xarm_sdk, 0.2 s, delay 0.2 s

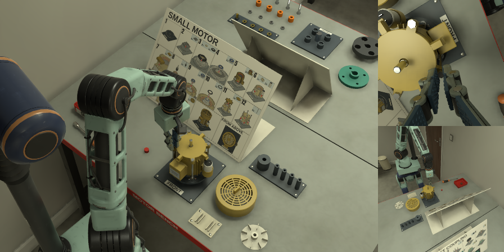R 417 178 180, 0 0 -100, -99 15 0, 9. Base. Camera -235 -498 1458, 45 42 -78, 69 -72 1
arm.set_servo_cartesian([417.4, 177.8, 179.6, 179.9, 0.0, -98.9])
arm.set_gripper_position(54)
base.move(0.0, 0.0, 0.0)

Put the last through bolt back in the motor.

arm.set_servo_cartesian([418.0, 178.4, 177.6, 179.9, 0.0, -127.8])
arm.set_gripper_position(146)
